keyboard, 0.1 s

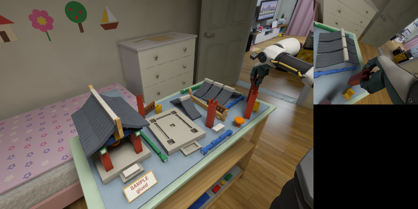R 496 383 737, 1 100 0, 10 0 100, 22, tips 15 27 124, 24 65 125, 7 65 125, -10 42 56, -22 41 51. Base. Camera 545, -4 55 84, 100 7 0

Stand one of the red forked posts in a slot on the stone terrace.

> a7 r6 w2 x15 ring 0 2 0
